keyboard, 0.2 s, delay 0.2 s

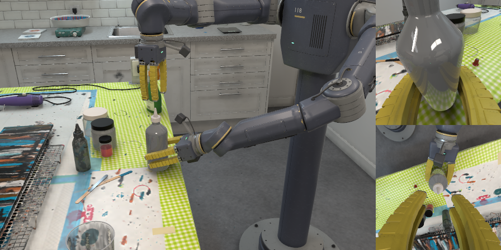R -100 361 990, 0 100 0, -25 0 -97, 47. L -111 567 994, -88 38 29, 32 0 95, 65. Camera 610, 0 42 91, 100 1 0

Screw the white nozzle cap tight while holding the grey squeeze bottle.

R> f13 x5 L> x12
